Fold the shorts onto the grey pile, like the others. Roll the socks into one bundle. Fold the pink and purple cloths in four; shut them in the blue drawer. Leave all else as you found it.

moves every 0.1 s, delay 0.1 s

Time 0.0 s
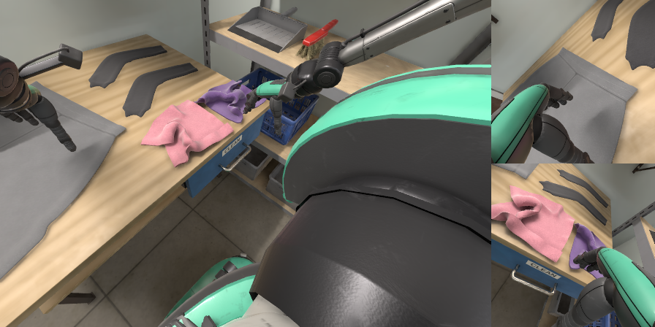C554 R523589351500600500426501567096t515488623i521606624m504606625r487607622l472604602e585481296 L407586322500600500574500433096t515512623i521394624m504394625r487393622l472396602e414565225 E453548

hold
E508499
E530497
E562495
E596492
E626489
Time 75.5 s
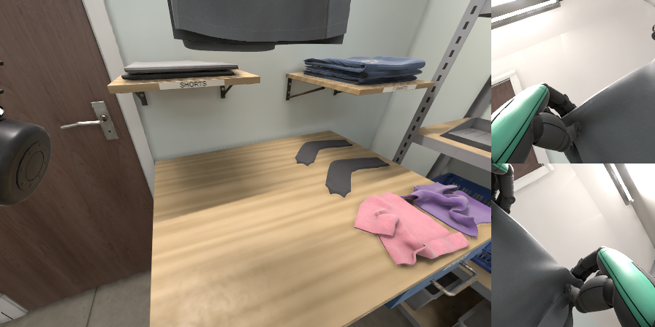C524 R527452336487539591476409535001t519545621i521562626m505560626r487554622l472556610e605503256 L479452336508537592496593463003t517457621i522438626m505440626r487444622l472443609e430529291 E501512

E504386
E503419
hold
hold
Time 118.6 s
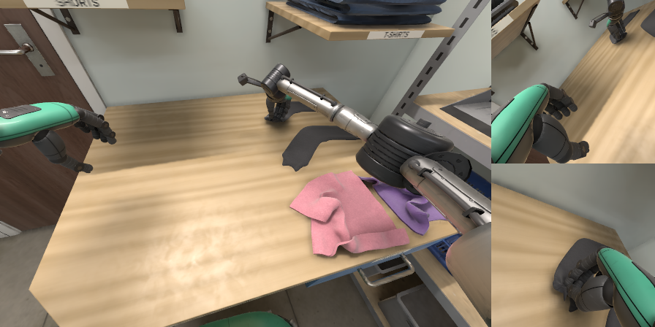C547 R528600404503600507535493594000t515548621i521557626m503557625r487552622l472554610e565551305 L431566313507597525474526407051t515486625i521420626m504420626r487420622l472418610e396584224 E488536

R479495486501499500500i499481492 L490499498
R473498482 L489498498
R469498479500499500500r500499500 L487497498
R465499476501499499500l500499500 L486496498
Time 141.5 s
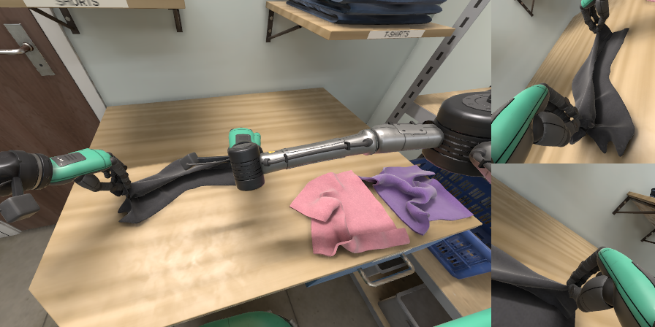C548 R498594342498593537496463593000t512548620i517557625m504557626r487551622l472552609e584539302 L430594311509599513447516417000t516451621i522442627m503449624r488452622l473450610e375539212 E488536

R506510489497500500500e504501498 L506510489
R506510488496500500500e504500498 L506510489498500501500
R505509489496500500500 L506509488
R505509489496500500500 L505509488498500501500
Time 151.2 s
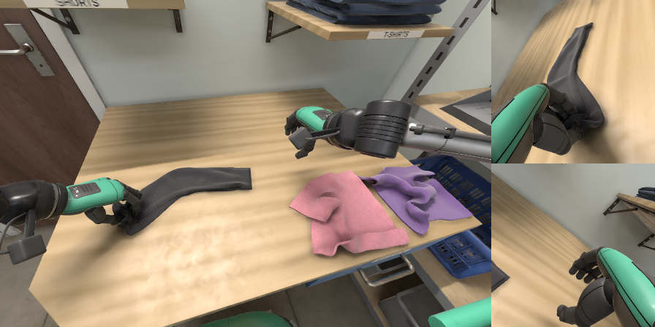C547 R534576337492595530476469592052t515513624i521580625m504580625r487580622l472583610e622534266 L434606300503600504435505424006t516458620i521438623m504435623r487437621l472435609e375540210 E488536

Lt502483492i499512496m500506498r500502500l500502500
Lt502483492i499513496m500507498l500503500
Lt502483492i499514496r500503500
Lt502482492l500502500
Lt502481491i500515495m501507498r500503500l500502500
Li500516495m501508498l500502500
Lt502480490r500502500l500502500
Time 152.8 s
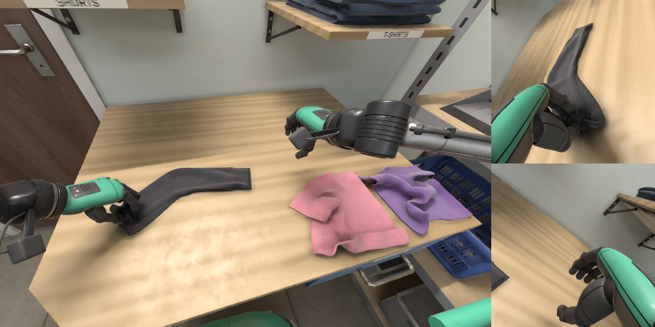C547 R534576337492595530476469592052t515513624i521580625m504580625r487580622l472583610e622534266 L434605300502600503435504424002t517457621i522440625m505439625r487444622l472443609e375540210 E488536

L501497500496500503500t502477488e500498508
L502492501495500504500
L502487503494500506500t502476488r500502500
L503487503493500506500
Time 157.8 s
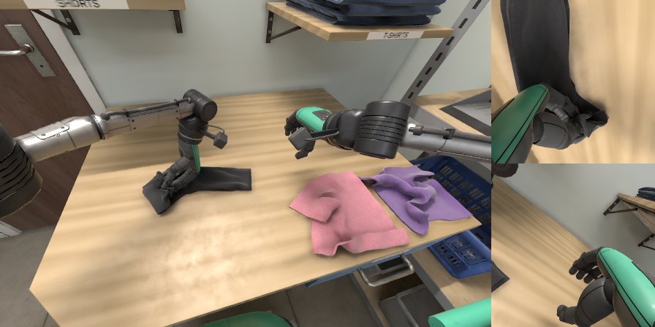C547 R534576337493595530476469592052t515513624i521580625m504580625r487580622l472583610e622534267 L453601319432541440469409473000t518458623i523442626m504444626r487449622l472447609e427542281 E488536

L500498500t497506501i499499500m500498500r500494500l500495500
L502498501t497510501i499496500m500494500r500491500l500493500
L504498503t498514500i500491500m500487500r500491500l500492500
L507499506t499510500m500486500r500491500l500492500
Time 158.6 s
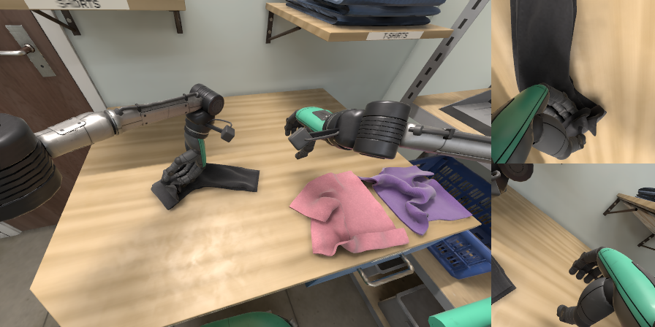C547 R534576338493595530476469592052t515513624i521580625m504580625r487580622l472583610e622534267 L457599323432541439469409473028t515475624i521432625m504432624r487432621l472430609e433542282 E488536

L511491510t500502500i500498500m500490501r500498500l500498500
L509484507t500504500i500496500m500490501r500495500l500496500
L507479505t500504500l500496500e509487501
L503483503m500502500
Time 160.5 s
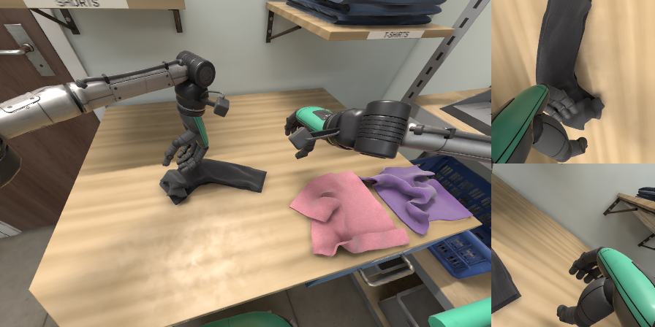C547 R534576337492595530476469592052t515513624i521580625m504580625r487580622l472583610e622534266 L460587326440562448454421459041t515481624i521425625m504425625r487425621l472423609e425535280 E488536

L494495494513499484500t500502500i500499500r500499500l500498500
L494497494512500484500m500499500r500499500e460503477
L494498494513500485500t500502500i500498500m500499500r500498500l500498500
L494498493513500485500m500499500
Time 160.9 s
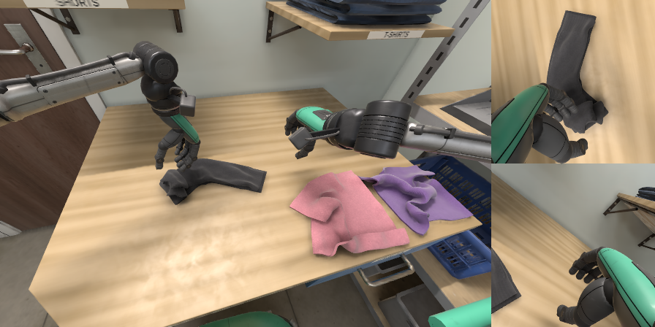C548 R534576337492595530476469592052t515513624i521580625m504580625r487580622l472583610e622534266 L459586324456582462439442446044t515483624i521424626m504424625r487424621l472421609e408535272 E488536

L494498493513499484500t500502500m500499500
L493499493512500484500m500499500r500499500
L493499493512500484500i500499500m500498500r500499500l500499500
L493499493513500485500r500499500
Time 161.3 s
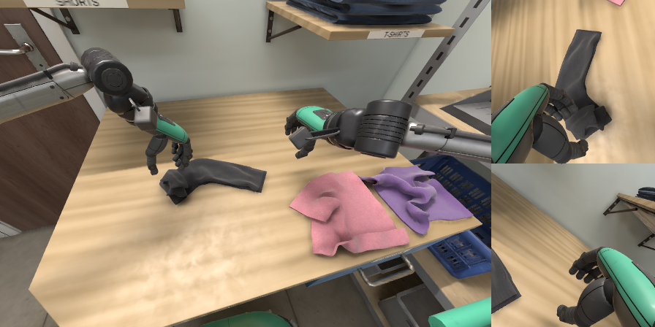C548 R534576337492595530476469592052t515513624i521580625m504580625r487580622l472583610e622534266 L457586322478596481428471437047t515484624i521422625m504422625r487422621l472420609e392540257 E488536

L493499493513500485500t500501500i500498500r500498500l500498500
L494500493513500484500
L494500493513500484500t500501500m500499500
L493501493513499484500
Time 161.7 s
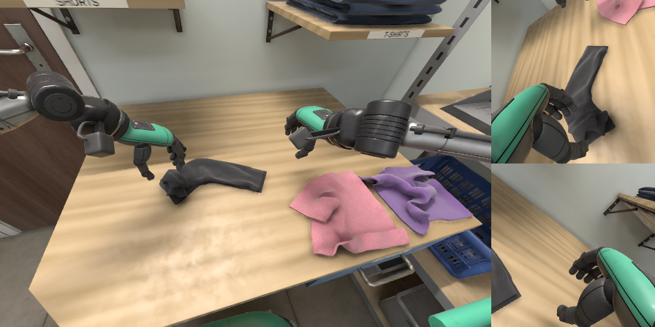C548 R534576337492595530476469592052t515513624i521580625m504580625r487580622l472583610e622534266 L456586320496600497425495434049t514485624i521421625m504421625r487420621l472418609e384543246 E488536

L493503493513500484500t501501500e485502461
L493505494513500484500
L494507494512500485500i500499500l500499500
L495508494512500485500t500501500
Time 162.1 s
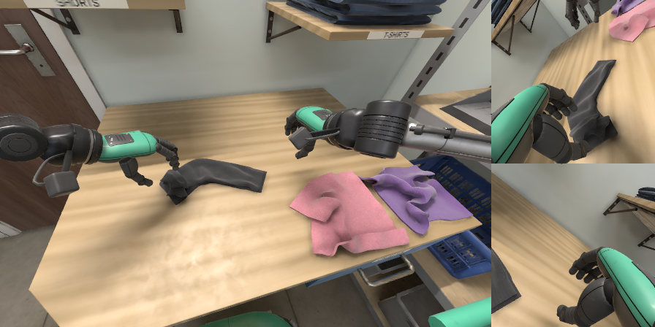C547 R534576337492595530476469592052t515513624i521580625m504580625r487580622l472583610e622534266 L454587318518597516427524436050t515486624i521421625m504420625r487420621l472418609e378544230 E488536

L495507494512500486500
L495506496509500489500
L496504498506500493500
L499502499503500496500
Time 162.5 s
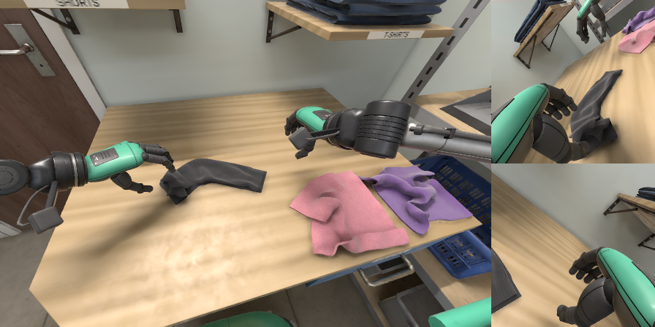C547 R534576337492595530476469592052t515513624i521580625m504580625r487580622l472583610e622534266 L453589316534589529433545441052t515486624i521420625m504420625r487420621l472417609e376546219 E488536

hold
hold
L500500500
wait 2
L503503502m500499500r500499500
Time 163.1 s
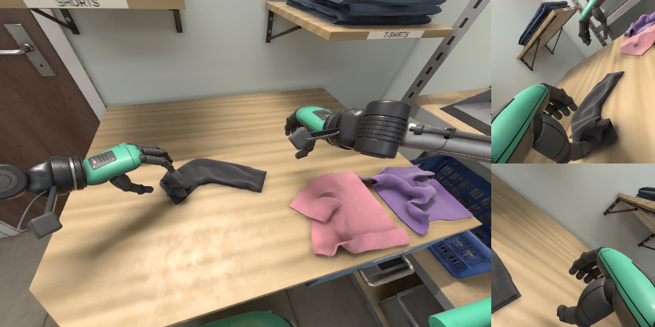C547 R534576337493595530476469592052t515513624i521580625m504580625r487580622l472583610e622534266 L452590316536588531434547442052t515487624i521420625m504420625r487420621l472417609e376546218 E488536

L507507505500499500500t500501500i500499500l500499500
L511513508500498500500m500499500r500499500
L512516510500497500500
L509518507
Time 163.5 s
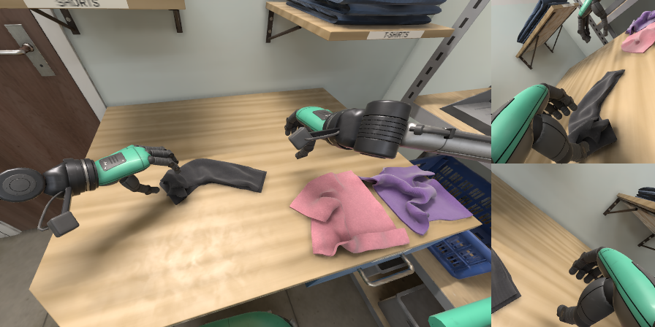C547 R534576337493595530476469592052t515513624i521580625m504580625r487580622l472583610e622534266 L455594319535588531435547440053t515487624i521419625m504419625r487419621l472416609e377548221 E488536

L504517503
L501515500
L500513500
L500509500500499500500
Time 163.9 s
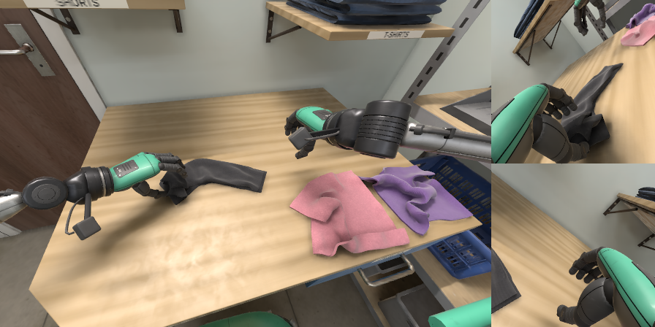C547 R534576337493595530476469592052t515513624i521580625m504580625r487580622l472583610e622534266 L457600320535588532436547440053t515487624i521419625m504419625r487419621l472416609e378551224 E488536

L500505500
hold
hold
Lt500498500i500503500m500502500r500502500l501502500
Lt500496500i499502500m500501500r500506500l501507500
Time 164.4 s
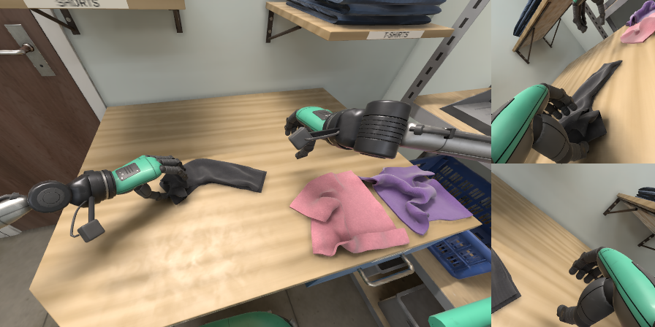C547 R534576337493595530476469592052t515513624i521580625m504580625r487580622l472583610e622534266 L457602320534588532436547439053t515487624i521419625m504419625r487419621l472416609e378552224 E488536

Lt500491500i499504500m500502500
Lt501488498i500506499m500504499r500505500l500505500
Lt500499500i500502500m500503500r500500501l499500500
L500500500t500501500i500501500m500501500r500503500l500503500
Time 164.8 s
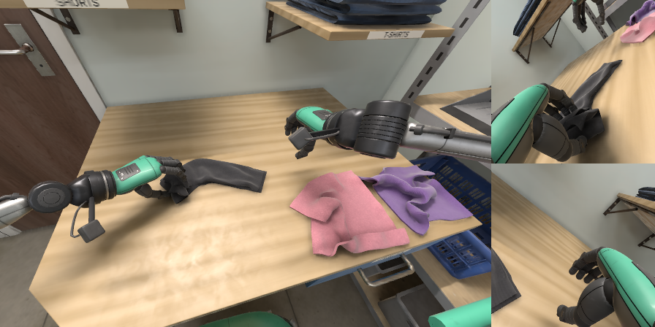C547 R534576337493595530476469592052t515513624i521580625m504580625r487580622l472583610e622534266 L457602320534588532436547439038t516477623i521425625m504423625r487425621l473423609e378552224 E488536

L500501500i500501500m500502500r500502500l500501500
L500502500i500501500m500501500r500504500l500504500
Lt500495500i500503500m500502500
L500501500t500497500i500504500m500504500r500502500
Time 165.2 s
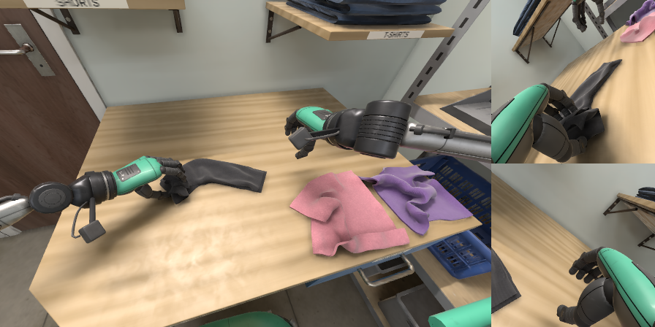C547 R534576337493595530476469592052t515513624i521580625m504580625r487580622l472583610e622534266 L457603320534588532436547439038t515479624i521426625m504425625r487428622l472427609e379553224 E488536

L500501500t500497500i500504500m500505500r500504500l500504500
Lt500497500i500504500m500505500
L500501500i500504500m500505500r500505500l500505500
L500502500t500497500i500504500m500505500r500504500
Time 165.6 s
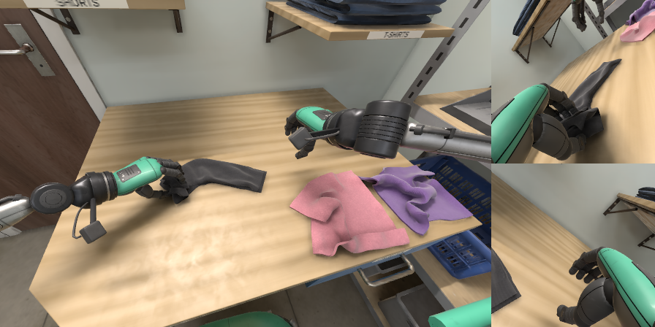C547 R534576337493595530476469592052t515513624i521580625m504580625r487580622l472583610e622534266 L457603320534588532436547439029t515475624i521431625m504431625r487433622l472431609e379553224 E488536

Lt500497500i500504500m500505500r500505500l500505500
L500502500t499497500i500504500m500505500r500504500
Lt499495500i500505500m500505500r500505500l500506500
Lt500497500i500505500m500505500
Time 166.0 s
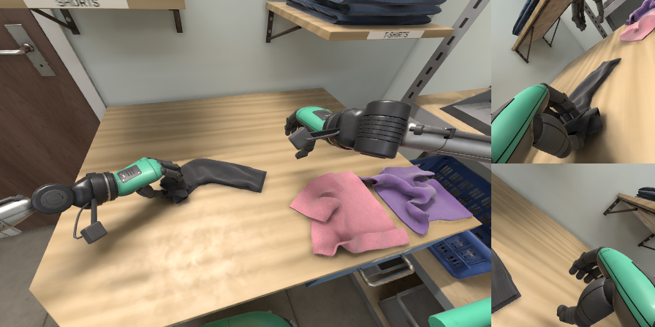C547 R534576337493595530476469592052t515513624i521580625m504580625r487580622l472583610e622534266 L457604320534588532436547439019t515470624i521436625m504437625r487438622l472436610e379553224 E488536

L500501500t500497500i500505500m500505500
Lt500497500i500504500
hold
Lt500501500r500502500l500501500
Lt500495499i500504499m500503499r500507500l500506500
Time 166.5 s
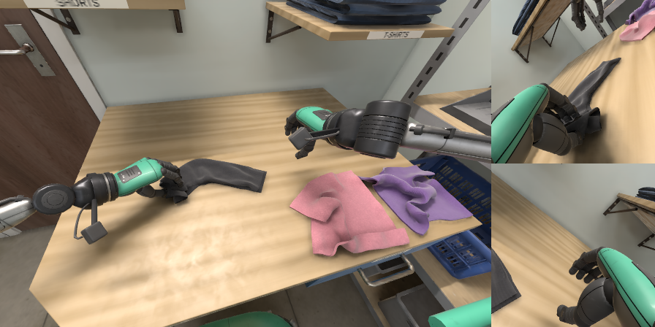C547 R534576337493595530476469592052t515513624i521580625m504580625r487580622l472583610e622534266 L457604320534588532436547439013t515468624i521440626m504440626r487440622l472439610e379553224 E488536

Lt501491498i500506498m500504499
Lt501487496i500508497m500505498
hold
Lt499502501i500499500m500502500r500504499l501503500
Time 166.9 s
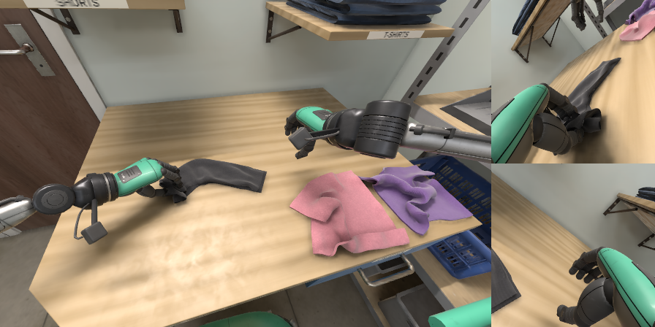C547 R534576337493595530476469592052t515513624i521580625m504580625r487580622l472583610e622534266 L457604320534588532436547439008t515465623i521442625m504443625r487446622l472445610e379553224 E488536

Lm500505500r500507499l500506500
hold
Lm500506500
L500501499m500507499
Lm500507499
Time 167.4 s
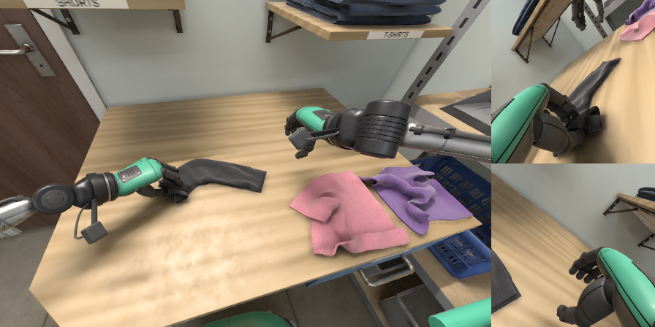C547 R534576337493595530476469592052t515513624i521580625m504580625r487580622l472583610e622534266 L457604320534588532436547439010t515468625i521441625m504445626r487451622l472451610e379553224 E488536

Lt500495499i500501500m501503498r501499500l501497500
Lt500489497i500504499m501504497l501498500
Lt501485496i500506498m501505497l500498500
L500501500t501484495i499507498m501507497
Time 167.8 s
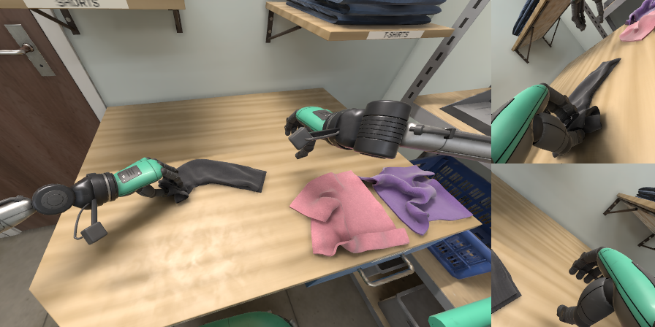C547 R534576337493595530476469592052t515513624i521580625m504580625r487580622l472583610e622534266 L457604320534588532436547439008t515467625i521442625m504446627r488450622l473449609e379553224 E488536

Li499506498
Lt500497499i500499500m500503498
Lt500492498i500502499m500505497
Lt500487496i500505498m500506497
Lt501485495i500507498m501507497
hold
hold
Li499506498
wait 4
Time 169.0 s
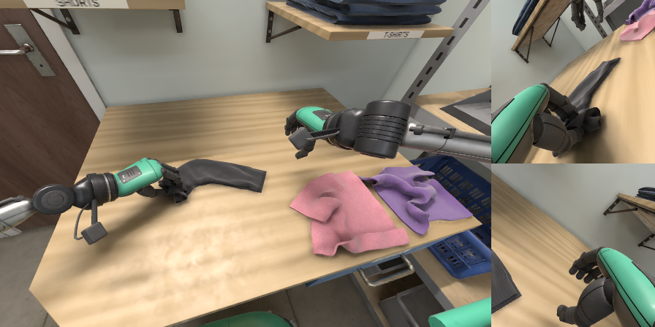C547 R534576337493595530476469592052t515513624i521580625m504580625r487580622l472583610e622534266 L457604320534588532436547439006t516465624i521442625m504445627r488450622l472449609e379553224 E488536

L501499500499500502500
L501497501497501504500
L503494502493501507500e500489513
L503492502491501509500
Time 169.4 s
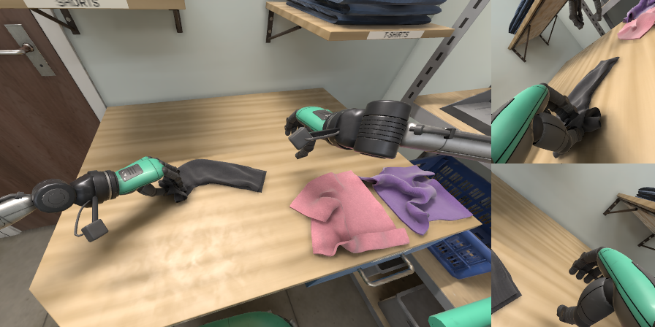C547 R534576337493595530476469592052t515513624i521580625m504580625r487580622l472583610e622534266 L457604320531590530434543439006t516465624i521442625m504445627r488450622l472449609e379552225 E488536

L504490503490501512500
L504491504489501512500
L504491505489501513500m500507497
L505492505489501513500
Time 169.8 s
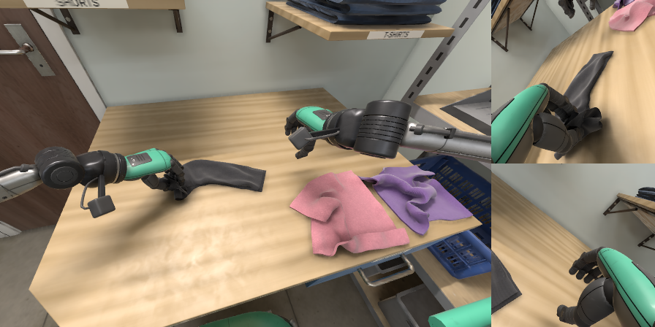C547 R534576337493595530476469592052t515513624i521580625m504580625r487580622l472583610e622534266 L458601321517597515428523434006t516465624i521442625m504445627r488450622l472449609e380549233 E488536

L505493505489502513500
L506494505489502513500
L507495505489502513500
L507495506490502513500
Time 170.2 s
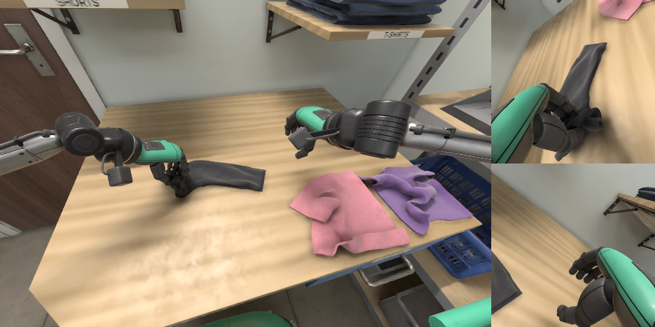C547 R534576337493595530476469592052t515513624i521580625m504580625r487580622l472583610e622534266 L459598323500600499424499434006t516465624i521442625m504446626r488450622l472449609e384547244 E488536

L507496506490502513500
L507497506489502513500
L508499505489502513500e524488530
L508500506490503513500
